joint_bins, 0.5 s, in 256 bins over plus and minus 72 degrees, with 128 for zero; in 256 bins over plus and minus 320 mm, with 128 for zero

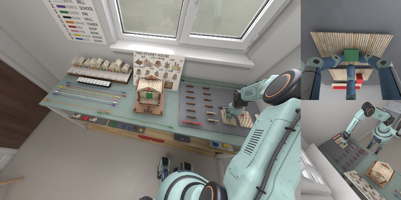R joints 24 46 90 -30 30 30, 478 -312 776, 1 -34 -94, 88 -44 17, 22, tips 0 -23 145, 19 14 146, -10 6 141. Torso joints 244. Base. Camera 42 225 1478, 53 11 -84, 21 -98 0

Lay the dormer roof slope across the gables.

128 123 129 131 131 124 11 128 128 128 129 128 128 127 128 128 128 128 128 128
